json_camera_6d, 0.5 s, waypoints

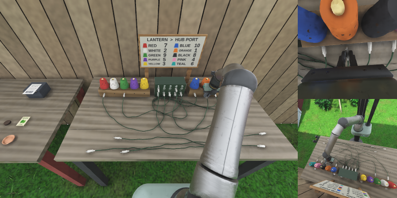R 416 -26 938, 0 49 87, 100 -1 1, 11. Base. Head 0 46. Camera 704, 0 -70 -72
{"arm": {"position": [0.416, -0.026, 0.938], "rotation": [-0.008, -0.870, 0.492, 1.000, -0.005, 0.007], "gripper": 0.011}, "base": [0.000, 0.000, 0.000], "head": [0.000, 0.799]}

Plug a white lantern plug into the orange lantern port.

{"arm": {"position": [0.414, -0.038, 0.950], "rotation": [0.000, -0.870, 0.492, 1.000, 0.000, 0.001], "gripper": 0.000}, "base": [0.000, 0.000, 0.000], "head": [0.000, 0.799]}
